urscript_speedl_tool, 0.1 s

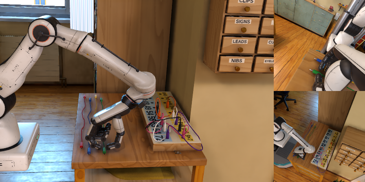R -93 654 1093, -4 98 -21, -100 -6 -7, 3, tips 24 49 155, 25 85 157, 9 62 105, -14 57 94, -31 55 84. Base. Camera 1438, 2 35 94, 100 -5 0

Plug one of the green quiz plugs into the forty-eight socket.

speedl(in_tool([-0.003, -0.001, 0.013, 0.00, 0.00, 0.00]), a=5)
rq_move(251)
set_thumb([0.000, 0.022, -0.002])
set_index([0.005, -0.027, -0.004])
set_middle([0.000, 0.000, 0.000])
set_ring([0.000, 0.000, 0.000])
set_little([0.000, 0.000, 0.000])
set_base([0.000, 0.000, 0.00])
